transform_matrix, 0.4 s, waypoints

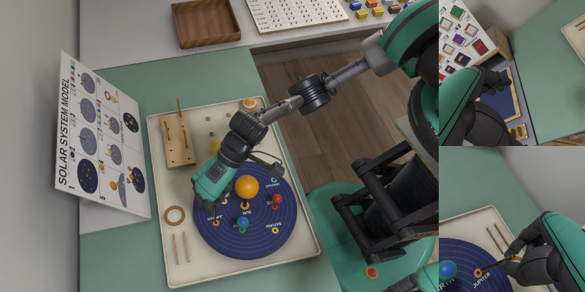R 628 -66 138, 4 3 -100, 92 38 5, 0, tips 15 40 125, 16 56 125, 6 44 69, -10 41 61, -21 40 55. L 404 252 320, 0 -1 -100, -100 -1 0, 96, tips 15 12 123, 21 -106 124, 4 -106 125, -12 -107 122, -28 -104 102. Base. Camera 717 257 911, -17 -52 -84, -94 34 -2
right matrix: -0.381 0.923 0.044 0.628 0.924 0.381 0.026 -0.066 0.007 0.051 -0.999 0.138; gripper: 0.000; thumb: 0.015 0.040 0.125; index: 0.016 0.056 0.125; middle: 0.006 0.044 0.069; ring: -0.010 0.041 0.061; little: -0.021 0.040 0.055
left matrix: 0.011 -1.000 0.001 0.404 -1.000 -0.011 -0.005 0.252 0.005 -0.001 -1.000 0.320; gripper: 0.096; thumb: 0.015 0.012 0.123; index: 0.021 -0.106 0.124; middle: 0.004 -0.106 0.125; ring: -0.012 -0.107 0.122; little: -0.028 -0.104 0.102
base: 0.000 0.000 0.000

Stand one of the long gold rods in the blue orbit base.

right matrix: -0.381 0.924 0.029 0.627 0.925 0.381 0.014 -0.067 0.002 0.032 -0.999 0.126; thumb: 0.016 0.046 0.123; index: 0.017 0.051 0.124
